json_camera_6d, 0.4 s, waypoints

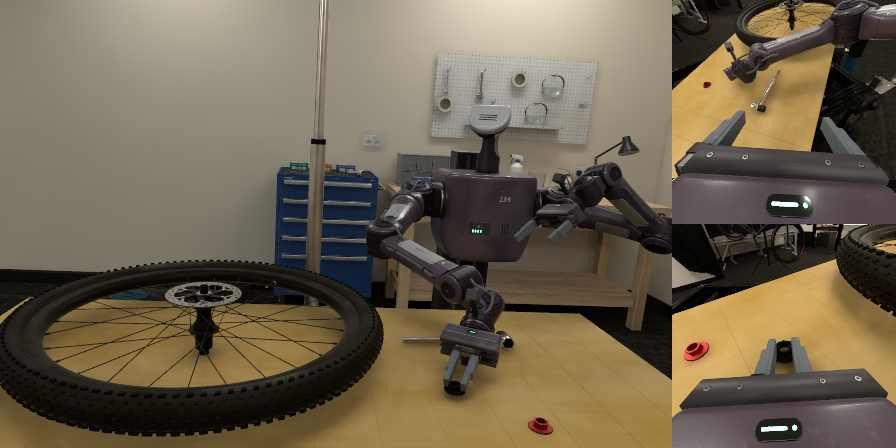R 223 290 963, -46 53 -71, -88 -14 46, 21. L 511 35 1333, -77 58 -27, -35 -2 94, 110. Camera 491, 5 -98 -20
{"right": {"position": [0.223, 0.290, 0.963], "rotation": [-0.142, -0.838, -0.527, -0.877, -0.141, 0.460], "gripper": 0.021}, "left": {"position": [0.511, 0.035, 1.333], "rotation": [-0.538, -0.816, -0.214, -0.346, -0.018, 0.938], "gripper": 0.110}}

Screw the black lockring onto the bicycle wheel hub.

{"right": {"position": [0.186, 0.163, 0.950], "rotation": [-0.114, -0.833, -0.541, -0.910, -0.132, 0.394], "gripper": 0.000}, "left": {"position": [0.511, 0.034, 1.333], "rotation": [-0.538, -0.816, -0.213, -0.346, -0.017, 0.938], "gripper": 0.110}}
